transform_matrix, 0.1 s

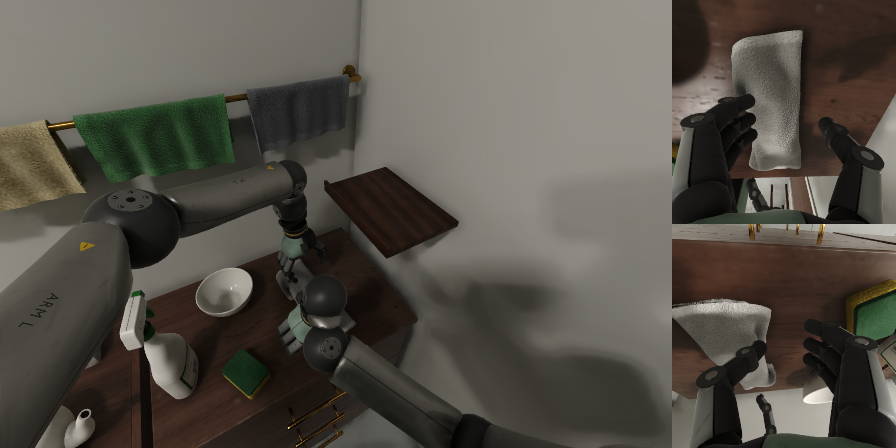R 460 21 72, 23 22 -95, -47 88 9, 42, tips 0 -29 144, 23 31 147, 0 30 146, -23 30 146. L 644 7 91, 2 -7 -100, 36 -93 7, 74, tips 0 51 145, 23 -41 147, 0 -41 147, -23 -40 147. Base. Head -8 42. Camera 138 -12 706, 73 -10 -67, -14 -99 0
right matrix: -0.850 -0.474 0.231 0.460 -0.428 0.876 0.221 0.021 -0.307 0.089 -0.948 0.072; gripper: 0.042; thumb: 0.000 -0.029 0.144; index: 0.023 0.031 0.147; middle: 0.000 0.030 0.146; ring: -0.023 0.030 0.146
left matrix: 0.934 0.356 0.024 0.644 0.357 -0.932 -0.066 0.007 -0.001 0.070 -0.998 0.091; gripper: 0.074; thumb: 0.000 0.051 0.145; index: 0.023 -0.041 0.147; middle: 0.000 -0.041 0.147; ring: -0.023 -0.040 0.147
base: 0.000 0.000 0.000
head: -0.140 0.732

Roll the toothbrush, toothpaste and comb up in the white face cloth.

right matrix: -0.853 -0.463 0.240 0.474 -0.420 0.883 0.209 0.002 -0.309 0.077 -0.948 0.073; gripper: 0.044; thumb: 0.000 -0.032 0.145; index: 0.023 0.030 0.146; middle: 0.000 0.031 0.147; ring: -0.023 0.031 0.147
left matrix: 0.935 0.355 0.027 0.644 0.355 -0.934 -0.044 0.004 0.009 0.051 -0.999 0.083; gripper: 0.054; thumb: 0.000 0.041 0.145; index: 0.023 -0.029 0.147; middle: 0.000 -0.029 0.147; ring: -0.023 -0.031 0.147
